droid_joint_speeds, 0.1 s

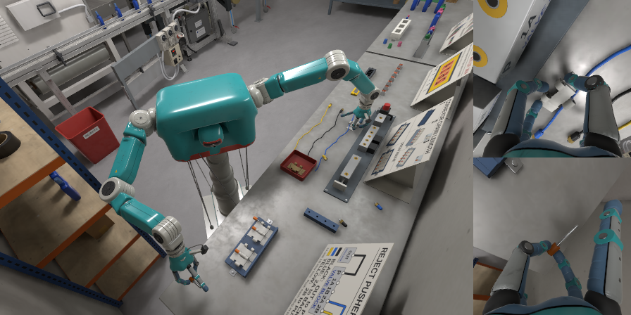R joints 70 38 -54 75 -122 74 -82, 649 -184 95, 47 9 -88, 57 -79 23, 9, tips 0 -11 123, 90 0 114, 0 11 123, -88 0 115. L joints -61 124 -37 73 -160 -44 26, 78 782 16, 0 -1 -100, 50 -86 1, 53, tips 0 34 123, 16 0 121, 0 -32 123, -96 0 109. Torso joints 469. Camera 926 14 995, -64 7 -76, 22 97 -11

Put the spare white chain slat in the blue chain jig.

[0.00, 0.00, 0.00, -0.01, 0.00, 0.00, -0.01, 1.00, 0.000, 0.000, 0.000, 0.000, 0.000, 0.000, 0.000, 0.000, 0.000, 0.000, 0.000, 0.000, 0.00, 0.00, 0.00, 0.00, 0.00, 0.00, 0.00, 0.71, 0.000, -0.071, -0.006, 0.010, 0.000, 0.001, 0.000, 0.057, 0.001, 0.000, 0.000, 0.000, 0.000]
